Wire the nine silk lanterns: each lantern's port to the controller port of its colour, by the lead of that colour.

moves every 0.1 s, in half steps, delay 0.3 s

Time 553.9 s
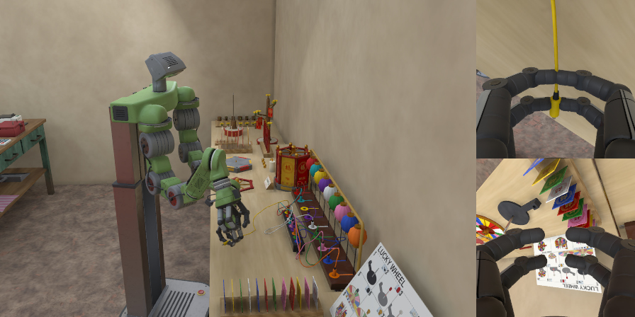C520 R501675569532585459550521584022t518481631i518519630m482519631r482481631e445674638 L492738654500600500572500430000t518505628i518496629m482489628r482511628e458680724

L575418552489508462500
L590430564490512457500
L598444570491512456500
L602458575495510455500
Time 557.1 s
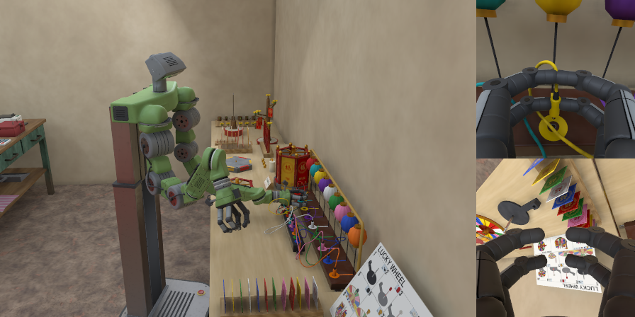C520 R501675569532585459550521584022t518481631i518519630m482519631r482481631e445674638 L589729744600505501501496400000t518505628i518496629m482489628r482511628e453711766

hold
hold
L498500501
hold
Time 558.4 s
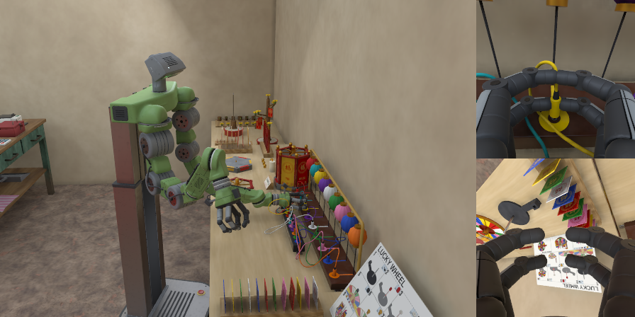C520 R501675569532585459551521584022t518481631i518519630m482519631r482481631e445674638 L589733744600506500500496400000t518505629i518496629m482490628r482511628e454712765

hold
Lr500469475
hold
hold
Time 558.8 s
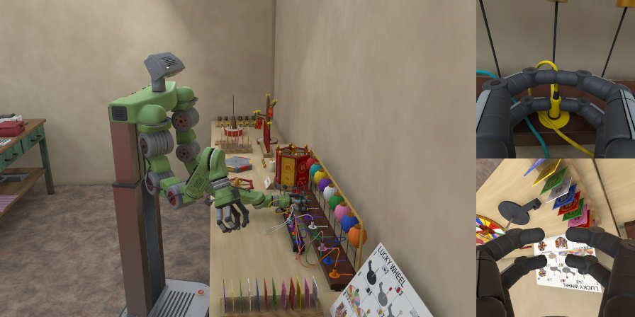C520 R500675569532585459550521584022t518481631i518519630m482519631r482481631e446674638 L588734744600506500500496400000t518505629i518496629m482489628r482511628e455712765

L497514503
L497508503
L499500503
L499496503
L499494503
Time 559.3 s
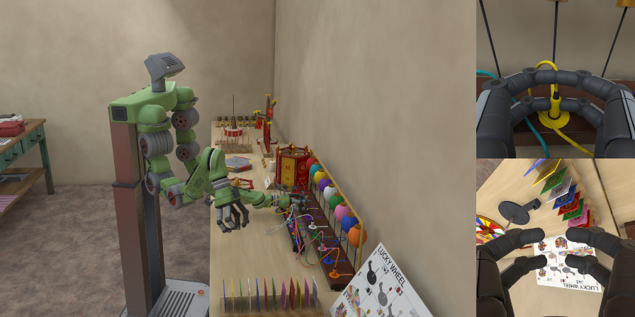C520 R500675569532585459551521584022t518481631i518519630m482519631r482481631e446674638 L588734744600506500500496400000t518505629i518496629m482490628r482511628e454712765

hold
L499498503
L499502503
hold
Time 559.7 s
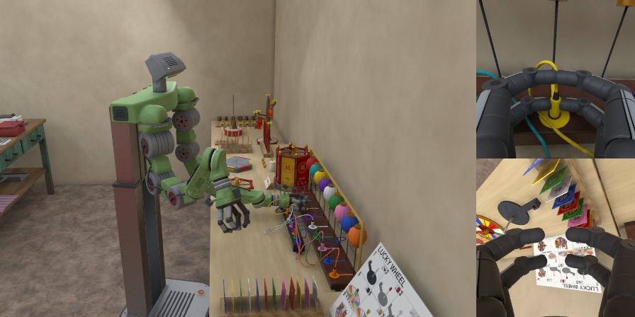C520 R501675569532585459550521584022t518481631i518519630m482519631r482481631e446674638 L588734744600507500500496400000t518505629i518496629m482490628r482511628e454712766

hold
hold
Lt500480483
Lt500487489i500522481m500524483r500476483
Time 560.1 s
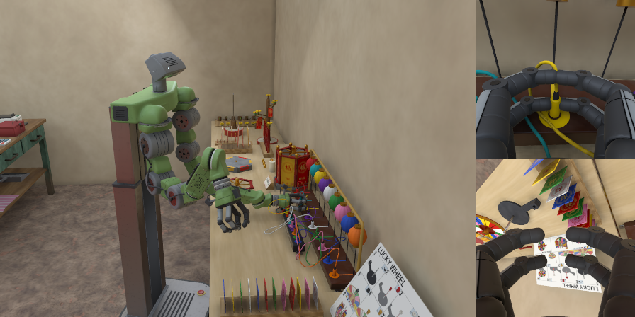C520 R501675569532585459551521584022t518481631i518519630m482519631r482481631e445674638 L588734744600506500500496400000t518505629i518496629m482490628r482511628e454712766

Lt500501498i500503495m500507496r500492496
Lt501512502i500487501m500494502r500506502
Lt501513503i500484502m500491502r500508502
Lt501512502i500484503m500491502r500508502
Li500493502m500493502
L498498501t500501500r500501501
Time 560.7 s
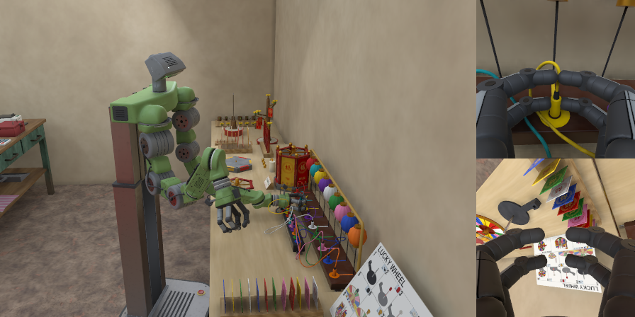C520 R501675569532585459550521584022t518481631i518519630m482519631r482481631e446674638 L588734744600506500500496400005t518512629i518491628m482487629r482514629e454712766

L494498502t500498500i500501500r500499500
L484496510
L474494517
L460492526m500500501
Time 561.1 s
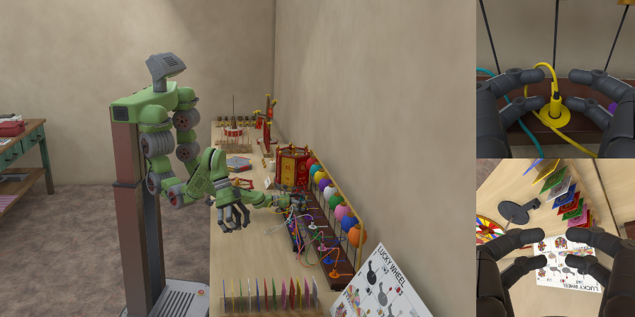C520 R501675569532585459550521584022t518481631i518519630m482519631r482481631e446674638 L589735744600507500500496400024t519521631i518480631m482480631r482520631e454712766

L450488532
L448478533m500501500
L452468531m500502499
L460458526
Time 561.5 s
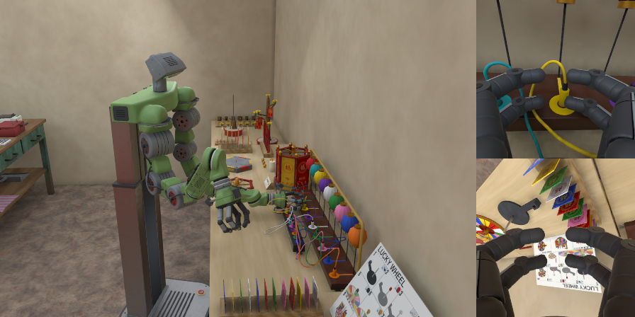C520 R501675569532585459550521584022t518481631i518519630m482519631r482481631e445674638 L582734748600507500500496400021t519519631i518481631m482479632r482519631e448713767

L471454520
L485468512
hold
L499498503
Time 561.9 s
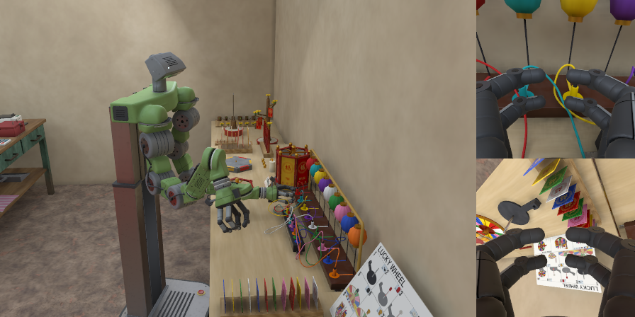C520 R501675569532585459550521584022t518481631i518519630m482519631r482481631e446674638 L572726753600507500500496400021t519519631i518481631m482481631r482519631e436711771

hold
L496494501
L481476500
L464452500
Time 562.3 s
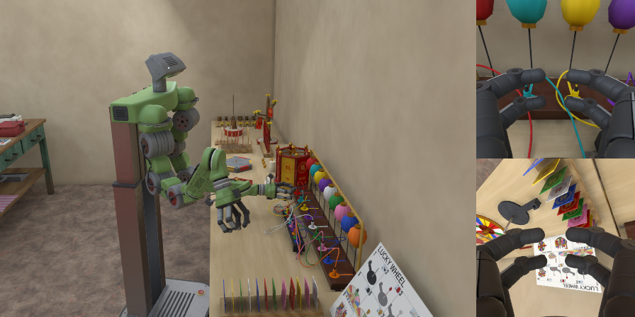C520 R501675569532585459550521584022t518481631i518519630m482519631r482481631e446674638 L571724754600507500500496400021t519519631i518481631m482481631r482519631e434709771

L448432501
L437420501e443464518
Re500502500 L430426499e438468523
L430436499
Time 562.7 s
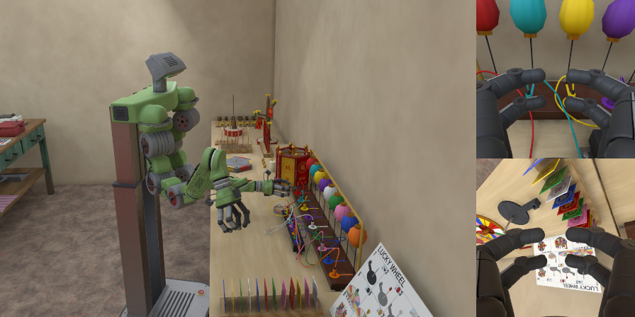C520 R501675569532585459550521584022t518481631i518519630m482519631r482481631e446674638 L566717754600507500500496400021t519519631i518481631m482481631r482519631e430706772

L439456500
L448470501
L460480501
L470488500e478504516
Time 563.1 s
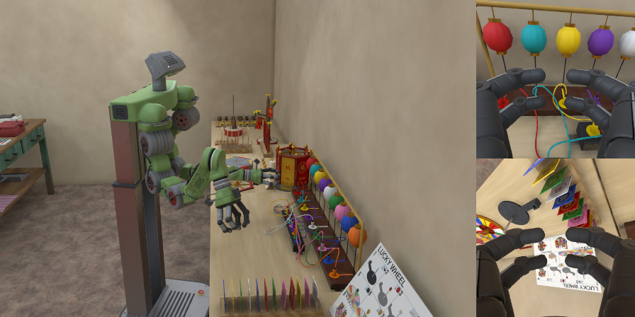C520 R501675569532585459550521584022t518481631i518519630m482519631r482481631e446674638 L551702753600507500500496400021t519519631i518481631m482481631r482519631e417698777

L484494501e490508508
Le497504503
hold
hold
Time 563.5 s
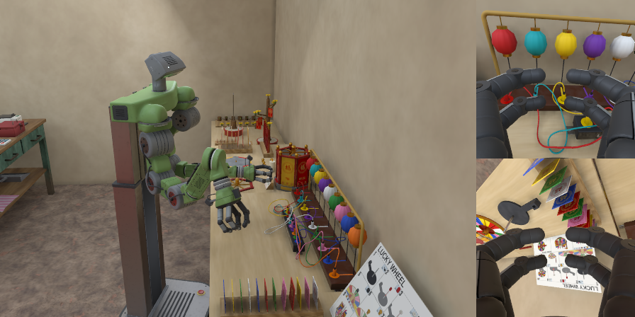C520 R501675569532585459550521584022t518481631i518519630m482519631r482481631e446674638 L544699753600507500500496400021t519519631i518481631m482481631r482519631e410696781

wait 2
L498500501
hold
L496500501
L496500501
hold
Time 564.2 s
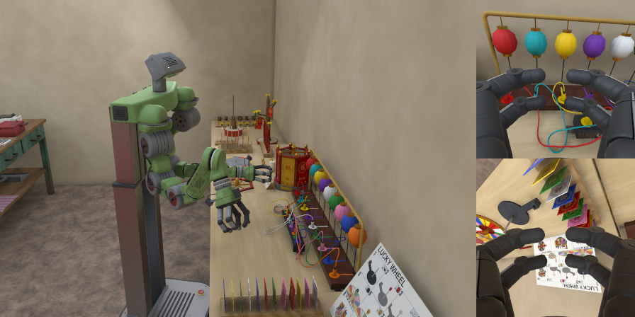C520 R501675569532585459550521584022t518481631i518519630m482519631r482481631e446674638 L544699753600506500500496400021t519519631i518481631m482481631r482519631e409696781

hold
hold
hold
hold
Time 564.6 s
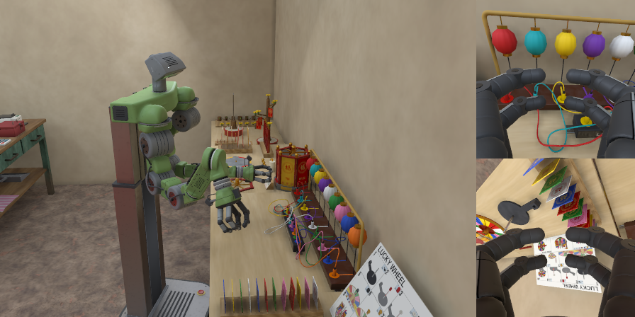C520 R501675569532585459550521584022t518481631i518519630m482519631r482481631e446674638 L543699753600506500500496400021t519519631i518481631m482481631r482519631e409696782

hold
hold
hold
hold
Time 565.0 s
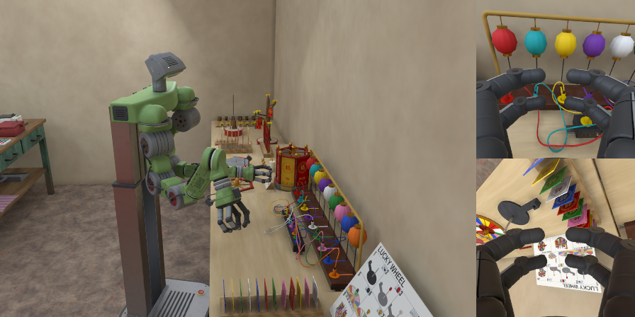C520 R501675569532585459550521584022t518481631i518519630m482519631r482481631e446674638 L544699753600506500500496400021t519519631i518481631m482481631r482519631e409696781

hold
hold
hold
hold
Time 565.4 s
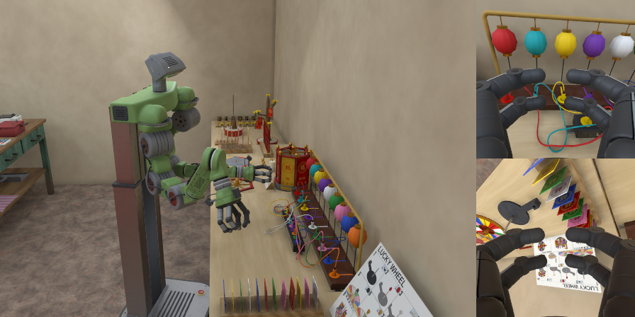C520 R501675569532585459550521584022t518481631i518519630m482519631r482481631e446674638 L543699753600506500500496400021t519519631i518481631m482481631r482519631e409696781

done
